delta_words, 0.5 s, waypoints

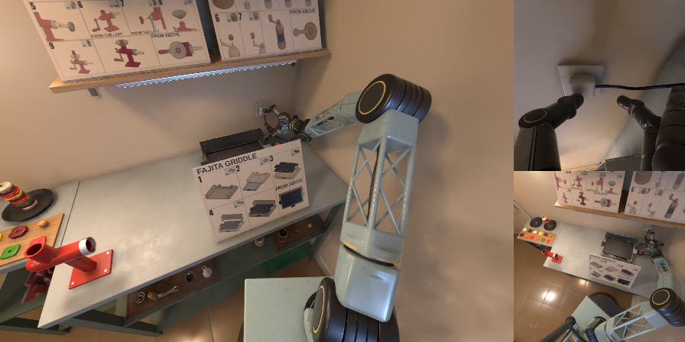R 58 561 968, -69 17 70, 11 99 -13, 58, tips 0 -40 175, 30 121 160, 0 42 178, -30 125 157. Base. Camera 703, 0 72 70, 100 0 0

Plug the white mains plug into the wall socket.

R right 23 up 53 near 39 tipnear 3 ccw 1 tipright 7 open 7t500494501i500503497m500500500r500500500 B501500500
